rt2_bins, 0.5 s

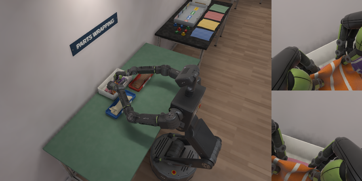R 753 -54 79, 28 49 -83, 94 5 35, 0, tips 15 36 125, 23 50 126, 4 51 125, -12 47 122, -28 49 110. L 730 21 74, 30 -33 -89, -94 5 -33, 0, tips 15 -39 125, 20 -54 126, 4 -52 126, -13 -47 122, -27 -49 110. Base. Camera -171 995 1407, 38 -57 -73, -84 -54 -1

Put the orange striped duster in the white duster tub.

0 134 128 123 128 124 127 255 128 128 128 128 128 128 128 128 128 128 128 128 128 128 128 135 129 123 127 122 128 255 128 128 128 128 128 128 128 128 128 128 128 128 128 128 128 128 128 128
